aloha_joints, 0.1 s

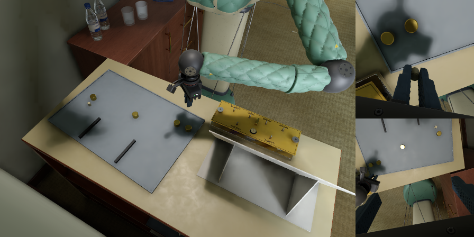R joints 115 35 -94 101 -69 96 -113, 736 -80 1365, 0 0 -100, 0 -100 0, 110. L joints 54 48 -67 118 66 -96 29, 653 185 932, 0 0 -100, -58 -81 0, 12. Torso joints 773. Camera 1184 457 1660, -49 -30 -82, -53 85 1
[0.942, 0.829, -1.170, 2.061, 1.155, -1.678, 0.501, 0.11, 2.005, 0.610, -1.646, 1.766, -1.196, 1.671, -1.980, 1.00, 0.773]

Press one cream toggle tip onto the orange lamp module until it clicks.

[0.903, 0.931, -1.129, 2.086, 1.172, -1.651, 0.558, 0.00, 2.005, 0.610, -1.646, 1.765, -1.196, 1.671, -1.980, 1.00, 0.773]
